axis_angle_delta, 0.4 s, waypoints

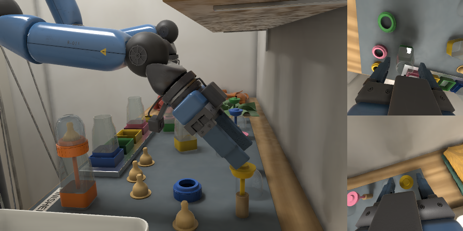R 721 -300 130, 69 -10 -72, -14 -99 0, 60. L 510 191 120, 0 1 -100, 8 -100 -1, 78. Base. Camera 700 -765 306, -18 95 -24, 98 17 -5

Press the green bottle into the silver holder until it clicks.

right position: 0.7 -0.1 -1.7; rotation: 0.06 0.99 -0.15 0.1; gripper: 4.0
left position: 0.0 0.0 -5.1; rotation: -0.15 -0.99 0.02 0.1
base: 0.0 0.0 0.0
